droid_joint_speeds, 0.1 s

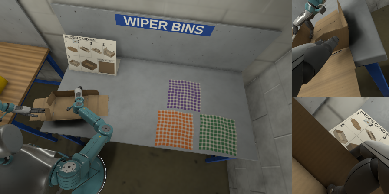R joints 62 14 -79 82 -4 -45 70, 613 44 846, 43 20 -88, 80 36 48, 29, tips 16 25 123, 21 67 124, 4 71 125. L joints -3 50 11 121 84 -82 -36, 343 302 861, -14 -9 -99, -52 85 0, 30, tips 55 -104 74, 27 -144 95, 4 -153 102. Torso joints 280. Base. Camera 140 -542 1978, 44 5 -90, 21 -98 5

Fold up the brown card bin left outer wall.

[0.00, 0.00, 0.00, 0.01, 0.00, 0.00, 0.00, 0.67, 0.000, 0.000, 0.000, 0.000, 0.000, 0.000, 0.000, 0.000, 0.000, -0.17, 0.09, 0.36, -0.40, 0.23, -0.06, -0.58, 0.69, 0.000, 0.000, 0.000, 0.000, 0.000, 0.000, 0.000, 0.000, 0.000, 0.000, 0.000, 0.000, 0.00]
